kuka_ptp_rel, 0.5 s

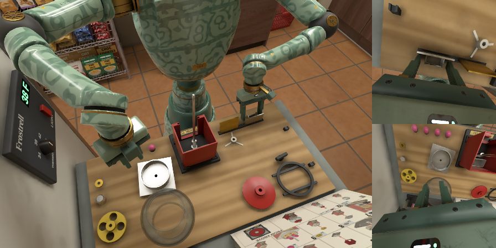R joints 113 51 -112 88 134 -100 45, 506 -326 261, 1 1 -100, -35 94 1, 26. L joints 62 40 -95 122 68 -98 -62, 367 137 41, 30 0 -95, 0 -100 0, 63. Torso joints 430. Base. Camera 788 -261 792, -53 15 -84, 34 94 -4

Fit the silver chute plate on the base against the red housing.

L: PTP_REL {A1 0.01, A2 -0.04, A3 -0.01, A4 -0.07, A5 0.12, A6 0.00, A7 -0.05}
L: GRIP(31.1)
